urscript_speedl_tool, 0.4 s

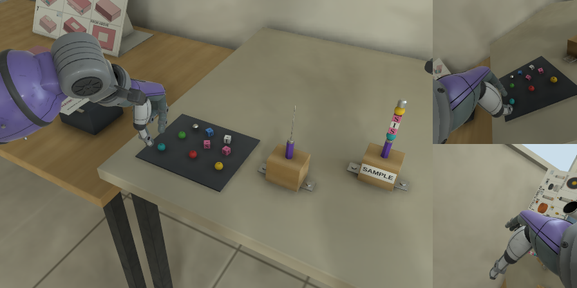R 232 166 299, -33 -12 94, 93 10 34, 96, tips 15 -12 123, 21 106 124, 4 106 125, -13 107 122. L -126 449 568, 5 100 1, -41 3 -91, 14, tips 14 -26 124, 15 -67 126, 6 -43 74, -10 -40 66. Camera 500, -2 64 76, 100 3 0

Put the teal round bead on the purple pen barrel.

speedl(in_tool([0.000, 0.000, 0.000, 0.00, 0.00, 0.00]), a=5) # right
rq_move(0) # right
set_thumb([0.000, 0.000, 0.000]) # right
set_index([0.000, 0.000, 0.000]) # right
set_middle([0.000, 0.000, 0.000]) # right
set_ring([0.000, 0.000, 0.000]) # right
speedl(in_tool([-0.006, 0.008, 0.010, -0.09, 0.56, -0.17]), a=5) # left
rq_move(218) # left
set_thumb([0.000, 0.000, 0.000]) # left
set_index([0.000, 0.000, 0.000]) # left
set_middle([0.000, 0.000, 0.000]) # left
set_ring([0.000, 0.000, 0.000]) # left
